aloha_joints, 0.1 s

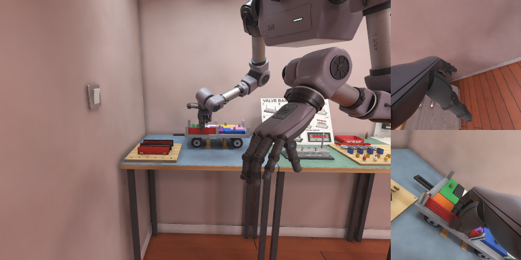R joints -36 29 109 -9 -94 125, 153 -518 108, -4 -5 -100, -37 -93 6, 13, tips 15 33 124, 22 61 125, 5 61 125, -11 40 66, -27 38 59. L joints -22 7 134 1 -76 0, 340 301 222, -1 9 -100, -100 4 2, 96, tips 15 12 123, 26 -105 124, 5 -106 125, -16 -106 122, -40 -102 103. Torso joints 649. Base. Camera 636 643 415, -35 -91 -24, -93 36 0
[-0.388, 0.115, 2.343, 0.013, -1.324, 0.005, 1.00, 0.015, 0.012, 0.123, 0.026, -0.105, 0.124, 0.005, -0.106, 0.125, -0.016, -0.106, 0.122, -0.040, -0.102, 0.103, -0.635, 0.508, 1.894, -0.150, -1.639, 2.190, 0.13, 0.015, 0.033, 0.124, 0.022, 0.061, 0.125, 0.005, 0.061, 0.125, -0.011, 0.040, 0.066, -0.027, 0.038, 0.059, 0.649, 0.000, 0.000, 0.000]

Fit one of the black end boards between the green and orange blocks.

[-0.388, 0.114, 2.342, 0.012, -1.323, 0.005, 1.00, 0.015, 0.012, 0.123, 0.026, -0.105, 0.124, 0.005, -0.106, 0.125, -0.016, -0.106, 0.122, -0.040, -0.102, 0.103, -0.667, 0.564, 1.971, -0.101, -1.693, 2.218, 0.13, 0.015, 0.033, 0.125, 0.021, 0.061, 0.125, 0.005, 0.060, 0.125, -0.012, 0.040, 0.066, -0.027, 0.038, 0.059, 0.649, 0.000, 0.000, 0.000]
